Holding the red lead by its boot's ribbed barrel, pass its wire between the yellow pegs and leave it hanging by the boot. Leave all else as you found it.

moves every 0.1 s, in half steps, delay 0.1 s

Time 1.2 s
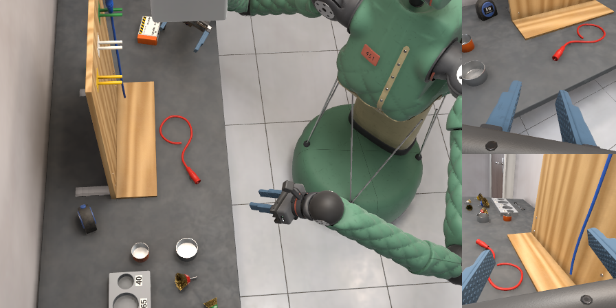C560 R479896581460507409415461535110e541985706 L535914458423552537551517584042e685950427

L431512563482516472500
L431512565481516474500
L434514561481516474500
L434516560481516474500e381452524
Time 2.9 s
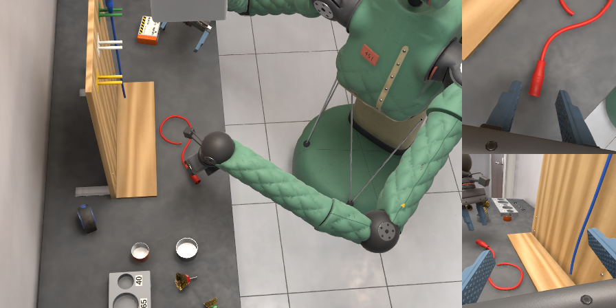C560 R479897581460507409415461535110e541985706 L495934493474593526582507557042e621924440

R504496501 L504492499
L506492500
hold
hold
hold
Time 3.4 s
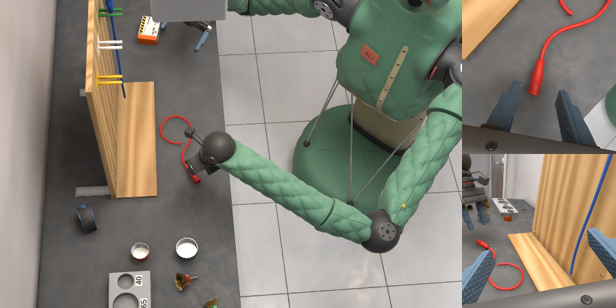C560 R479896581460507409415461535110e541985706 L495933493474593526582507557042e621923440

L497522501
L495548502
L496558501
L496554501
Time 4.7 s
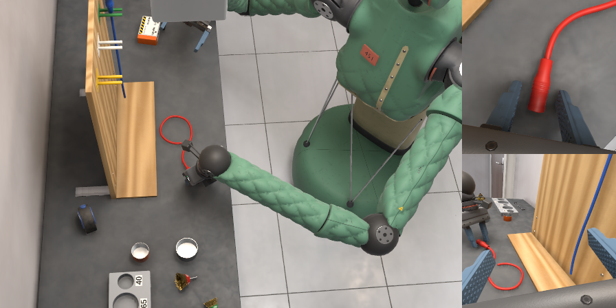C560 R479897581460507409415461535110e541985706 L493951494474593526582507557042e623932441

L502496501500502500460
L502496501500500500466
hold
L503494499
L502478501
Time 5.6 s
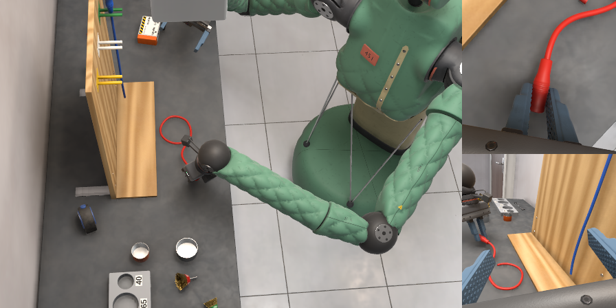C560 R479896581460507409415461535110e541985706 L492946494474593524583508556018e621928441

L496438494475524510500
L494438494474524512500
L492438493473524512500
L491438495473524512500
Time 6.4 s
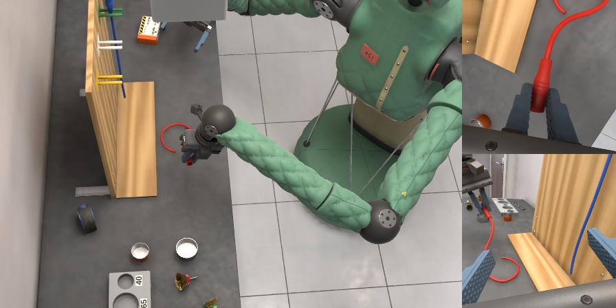C560 R479897581460507409415461535110e541985706 L488918491462592498591538514018e617904439

L489436494474524512500
L487436495474524512500e492462504
L489436496474524512500e492466506
L489436496472524513500
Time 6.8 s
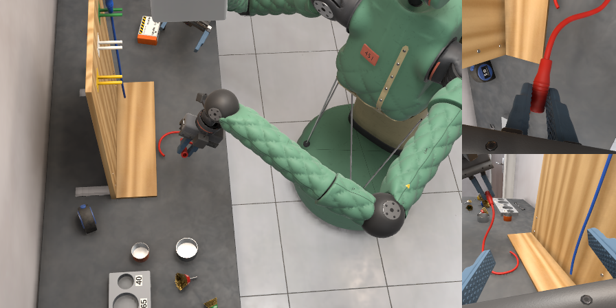C560 R479896581460507409415461535110e541985706 L485907490454588489589545492018e617894439

L489436496472524513500
L489436496473524512500
L489434496473524512500
L489434496474524512500
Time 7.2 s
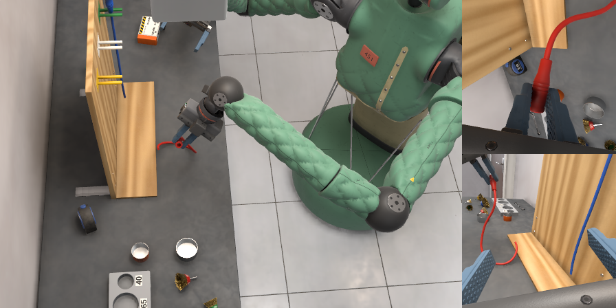C560 R479896581460507409415461535110e540985706 L482892489442579480579549463018e618885439

L489436496474524512500
L489436496473524512500
L488436498474524512500
L488434498474524512500
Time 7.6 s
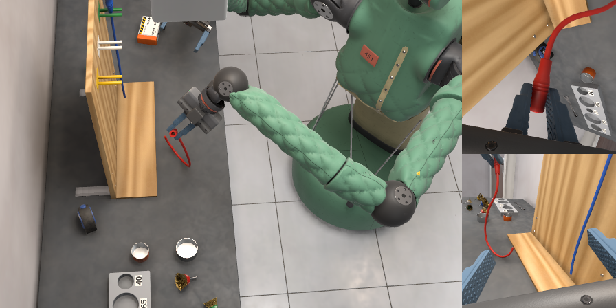C560 R479896581460507409415461535110e540986706 L478879488432569477566545440018e620876438

L490434499473524512500
L489436500473524512500
L489434500474524512500e499486502
L487434500474524512500
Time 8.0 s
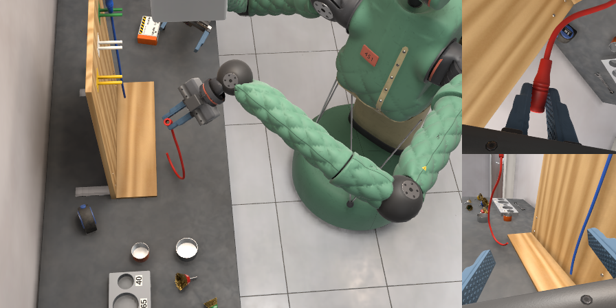C560 R479896581460507409415461535110e540986706 L476867488423560477552538423018e622869438

L487436500472524513500
L489436500472524513500
L489434500474524512500
L489434500474524512500
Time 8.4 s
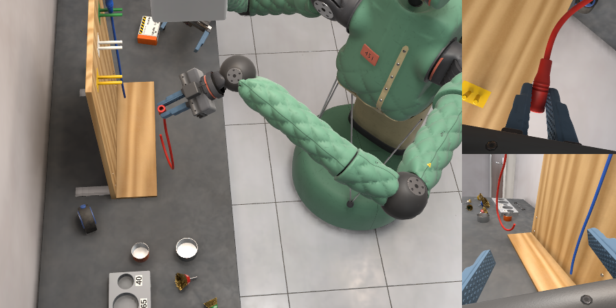C560 R479897581460507409415461535110e541985706 L472852488413547482532523408018e624865438

L491438501474524512500
L491446501477520511500
L491454501480518508500
L495468502487512506500
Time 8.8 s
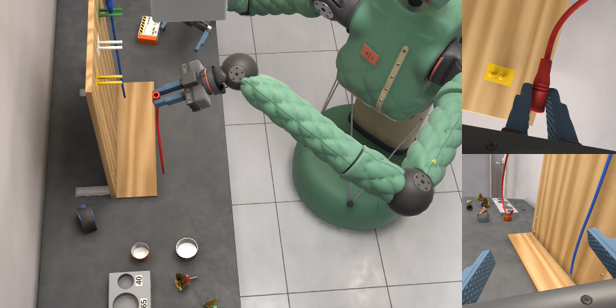C560 R479896581460507409415461535110e541985706 L469839488407536489514506401018e626860438

L497478501492506504500
L500488500497504503500
hold
hold
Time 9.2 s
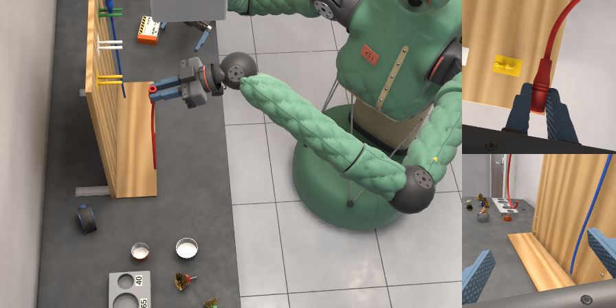C560 R479897581460507409415461535110e541985706 L467835488406533493508500400018e626858438

hold
hold
hold
L506496502
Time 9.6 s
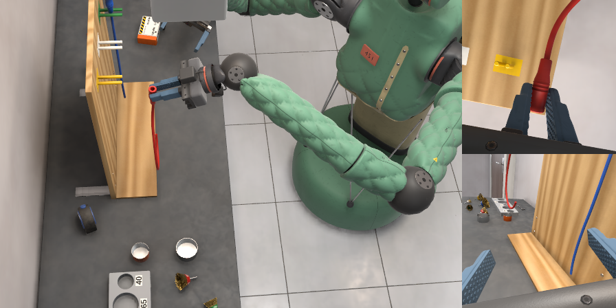C560 R479896581460507409415461535110e541985706 L467835488406533493507500400018e626859438

hold
hold
hold
hold
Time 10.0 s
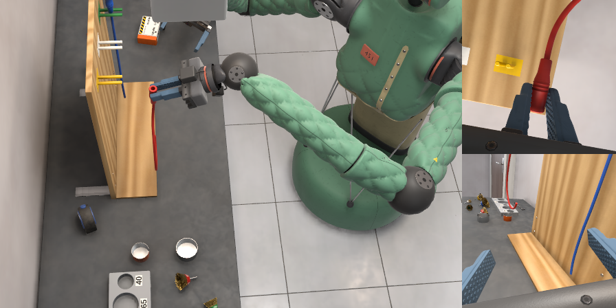C560 R479896581460507409415461535110e541985706 L468835488406533493507500400018e626859438

hold
hold
hold
hold
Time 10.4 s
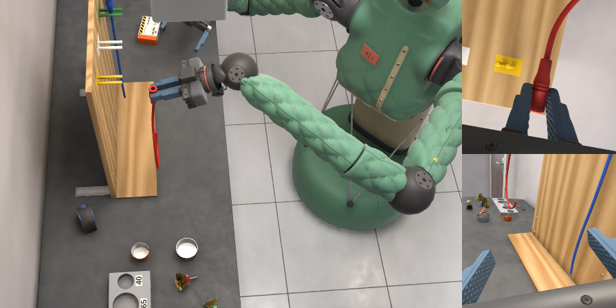C560 R479897581460507409415461535110e541985706 L468835488406533493507500400018e626859438

hold
hold
hold
hold
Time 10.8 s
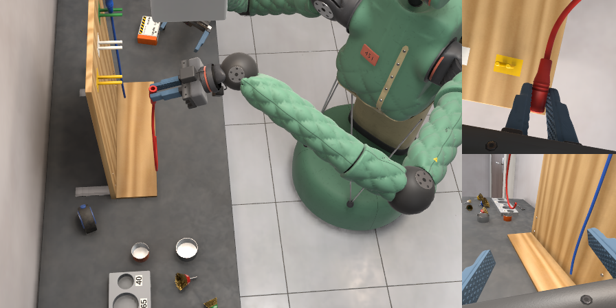C560 R479897581460507409415461535110e541985706 L468835488406533493507500400018e626859438

hold
hold
hold
hold
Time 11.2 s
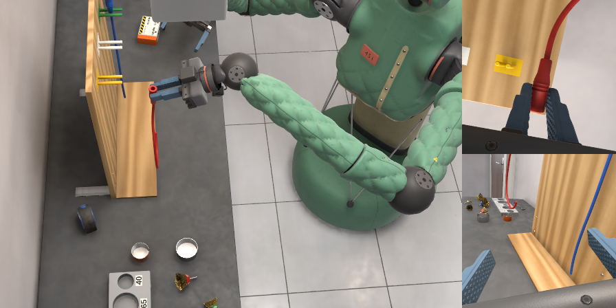C560 R479897581460507409415461535110e541985706 L468835488406533493507500400018e626859438

hold
hold
hold
L497490516
L485482535501500498500
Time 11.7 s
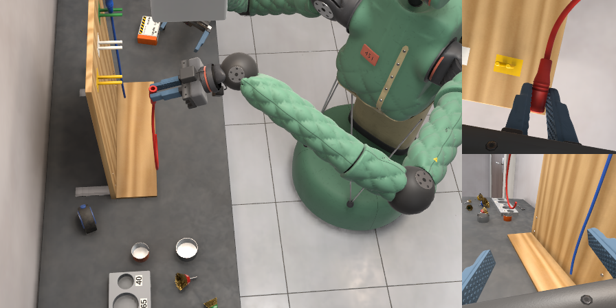C560 R479896581460507409415461535110e541985706 L468835488406533493507500400018e626859438

L473474554499500497500
L461470563499500497500
L453474549499500496500
L452480528
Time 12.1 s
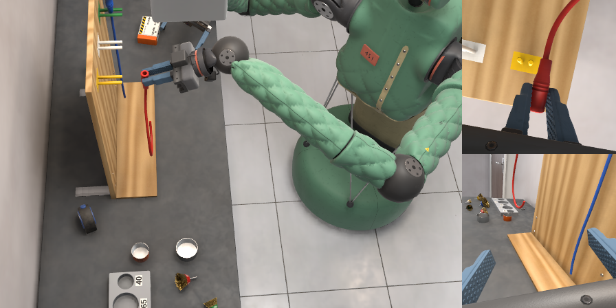C560 R479897581460507409415461535110e541985706 L461831499406535494507500400018e618853446

L458488511
L463494502
L465496496
L465496496
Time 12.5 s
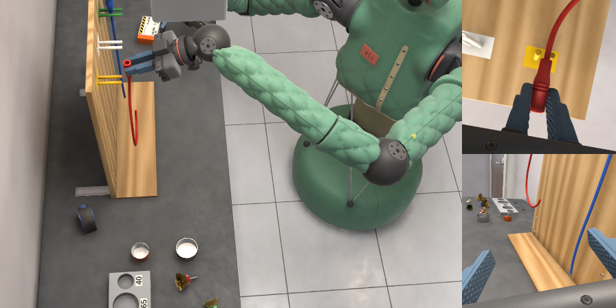C560 R479897581460507409415461535110e540985706 L451829502407536494507499400018e610851453

L468496499
L470496500500498500500e464512530
L477498498
L484504498
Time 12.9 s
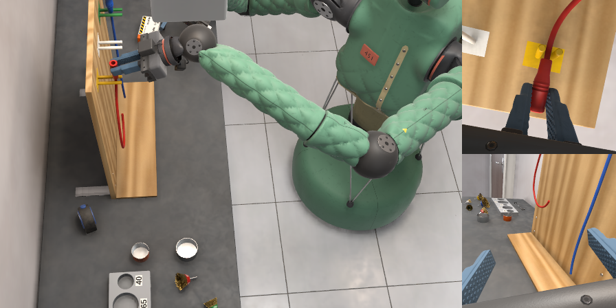C560 R479897581460507409415461535110e541985706 L443828502407536493507500400018e604851459

L492504497
L501502498
L504500501
hold
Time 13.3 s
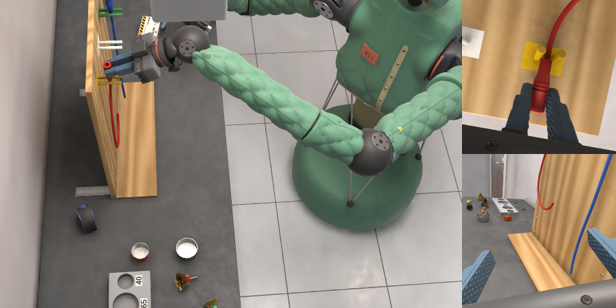C560 R479897581460507409415461535110e541985706 L440830501407536493507500400018e602852460

hold
hold
hold
hold
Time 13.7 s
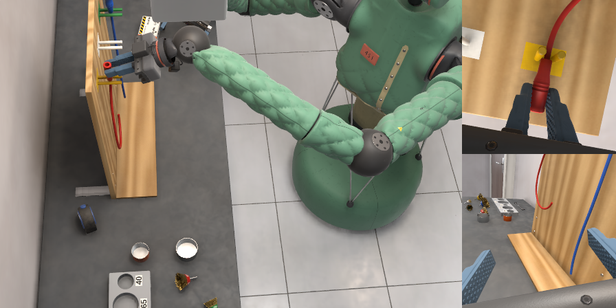C560 R479896581460507409415461535110e541985706 L440830502407536493507499400018e602852460

hold
hold
hold
hold
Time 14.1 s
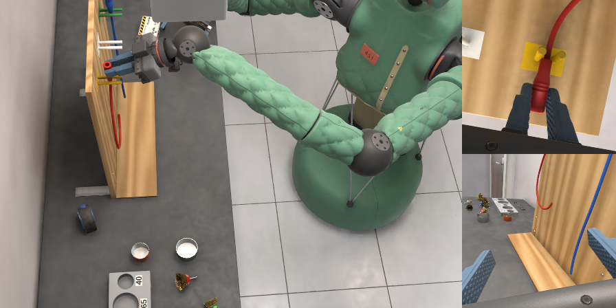C560 R479897581460507409415461535110e541985706 L440830502407536493507499400018e602852460

hold
L504498499500500500538
hold
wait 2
L504496501
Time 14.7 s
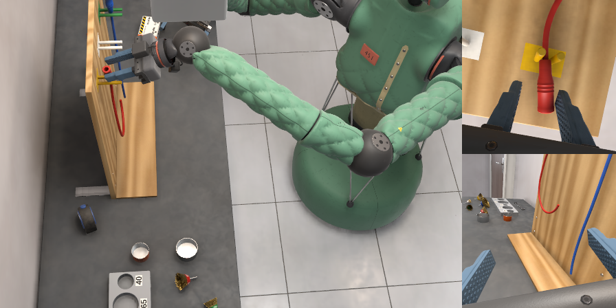C560 R479897581460507409415461535110e541985706 L440830502407536493507500400052e602852460

hold
L510496501
L527494501
L550490503
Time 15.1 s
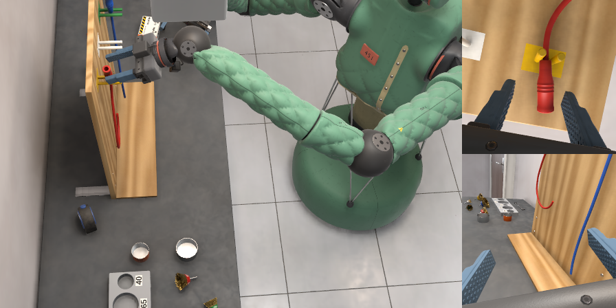C560 R479897581460507409415461535110e541985706 L441830502407536493507499400056e602852460

L576484506
L590478509
L591470507
L576470508
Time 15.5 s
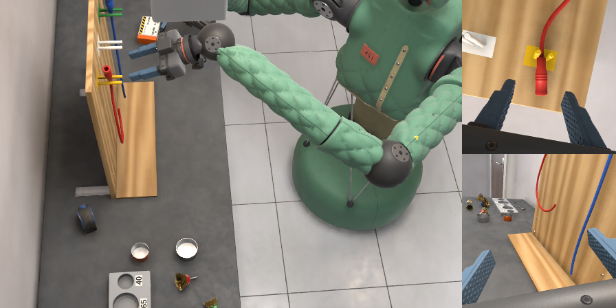C560 R479896581460507409415461535110e541985706 L457827503407536493508499400056e612850451

L553474506
L532482505
L514492503
hold
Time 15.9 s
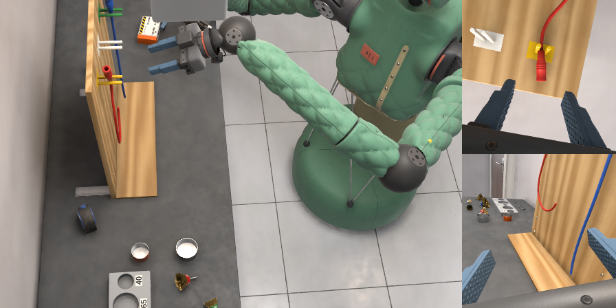C560 R479896581460507409415461535110e541985706 L467823504407536493507499400056e619848447

hold
hold
hold
L504496499
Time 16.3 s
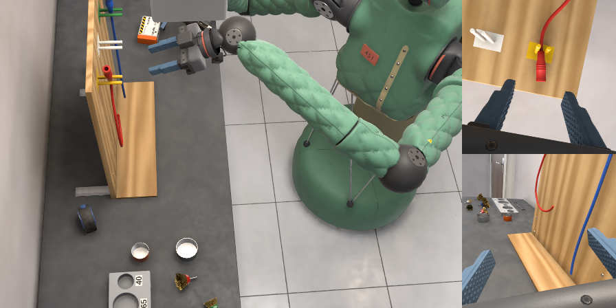C560 R479897581460507409415461535110e541985706 L467823504407536493507499400056e619847447

hold
hold
L504496501
hold
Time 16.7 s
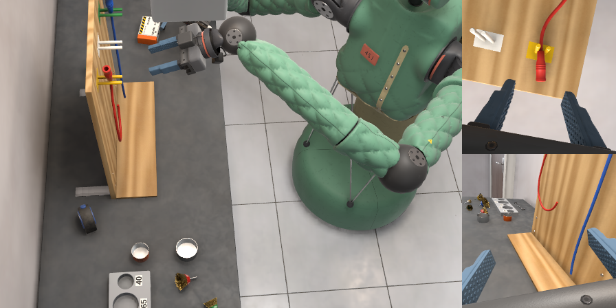C560 R479896581460507409415461535110e541985706 L467823504407536493507499400056e619847447

hold
hold
hold
hold
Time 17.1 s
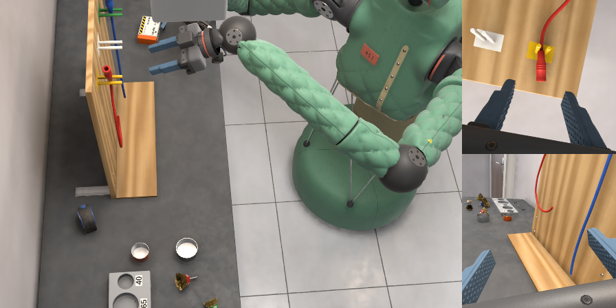C560 R479896581460507409415461535110e541985706 L467823504407536493507499400056e619847447

hold
hold
hold
hold
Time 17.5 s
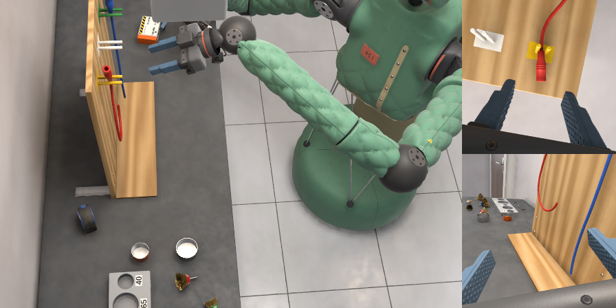C560 R479897581460507409415461535110e541985706 L467823504407536493507499400056e619847447

hold
hold
hold
hold
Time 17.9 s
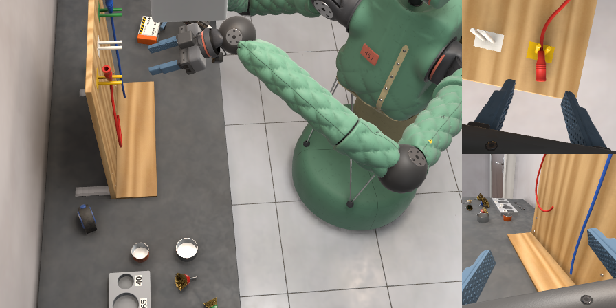C560 R479897581460507409415461535110e541985706 L467823504407536493507499400056e619847447

hold
hold
hold
hold
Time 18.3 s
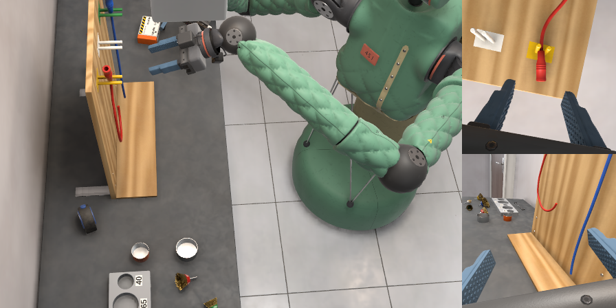C560 R479896581460507409415461535110e541985706 L467823504407536493507499400056e619847447

hold
hold
hold
hold
